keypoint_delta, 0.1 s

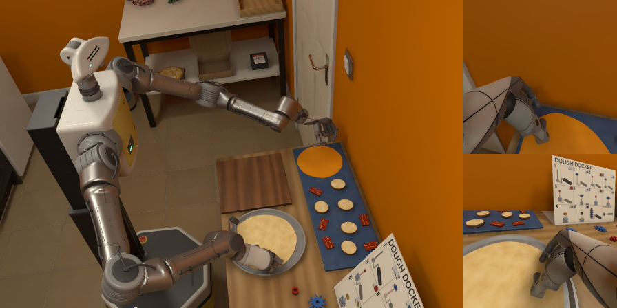R -26 1319 823, 24 88 40, 88 -2 -48, 13, tips 16 30 122, 18 71 124, 7 47 80, -11 44 71. L 249 1283 1321, 30 78 -54, -86 -2 -52, 14, tips 16 -30 122, 18 -72 124, 7 -47 80, -11 -44 71. Base. Camera 1330, -8 70 71, 99 12 0

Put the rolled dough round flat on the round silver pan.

R501495501496501501504501497t500500500i500500500m499500500r500500500 L500500500504500502497500497t500500501i500501500m499500500r500500501 B500500500
